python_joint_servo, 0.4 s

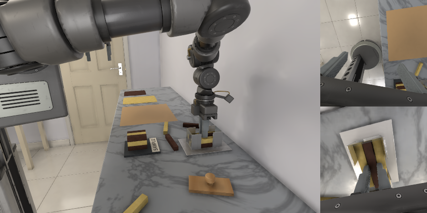R joints 102 23 -122 91 -63 10 -3, 561 -220 54, 0 0 -100, -34 -94 0, 16. L joints 157 54 -120 140 -79 44 -140, 323 343 324, 0 0 -100, 76 -65 0, 110. Torso joints 754. Base. Camera 138 -667 352, 45 84 -30, 87 -49 -3
right.servo_j([1.776, 0.407, -2.121, 1.594, -1.102, 0.178, -0.048])
right.gripper.move(0.016)
left.servo_j([2.737, 0.940, -2.100, 2.448, -1.384, 0.760, -2.444])
left.gripper.move(0.110)
torso.move(0.754)
base.move(0.000, 0.000, 0.000)

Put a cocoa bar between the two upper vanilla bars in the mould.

right.servo_j([1.775, 0.406, -2.122, 1.592, -1.101, 0.177, -0.049])
right.gripper.move(0.031)
left.servo_j([2.736, 0.940, -2.101, 2.447, -1.384, 0.759, -2.445])
